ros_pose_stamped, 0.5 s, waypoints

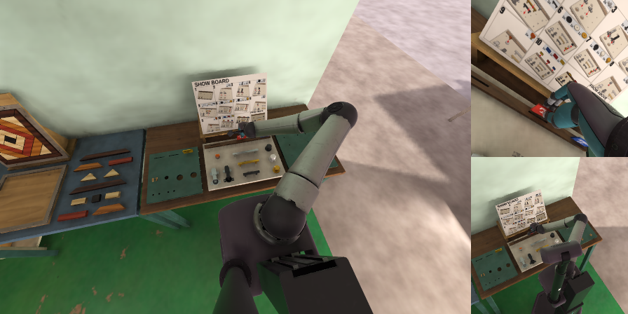R 596 -21 954, 6 0 -100, 100 1 6, 0, tips 15 41 124, 25 53 126, 6 54 125, -10 42 56, -22 42 51. Base. Head -12 60. Camera 8 139 1752, 49 -10 -87, -20 -98 0
pose: {position: {x: 0.5961, y: -0.0209, z: 0.9538}, orientation: {x: 0.705, y: 0.709, z: 0.020, w: 0.022}}
gripper: {position: 0.0000}
thumb: {thumb_x: 0.0149, thumb_y: 0.0407, thumb_z: 0.1245}
index: {index_x: 0.0247, index_y: 0.0528, index_z: 0.1257}
middle: {middle_x: 0.0062, middle_y: 0.0540, middle_z: 0.1250}
ring: {ring_x: -0.0104, ring_y: 0.0421, ring_z: 0.0563}
little: {little_x: -0.0219, little_y: 0.0422, little_z: 0.0510}
base: {forward: 0.0000, left: 0.0000, turn_left: 0.000}
head: {pan: -0.201, tilt: 1.049}

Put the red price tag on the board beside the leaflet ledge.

pose: {position: {x: 0.5953, y: -0.0238, z: 0.9494}, orientation: {x: 0.711, y: 0.703, z: 0.023, w: 0.020}}
thumb: {thumb_x: 0.0189, thumb_y: 0.0617, thumb_z: 0.1155}
index: {index_x: 0.0207, index_y: 0.0408, index_z: 0.1207}
middle: {middle_x: 0.0055, middle_y: 0.0450, middle_z: 0.1203}
ring: {ring_x: -0.0104, ring_y: 0.0431, ring_z: 0.0553}
little: {little_x: -0.0212, little_y: 0.0414, little_z: 0.0514}
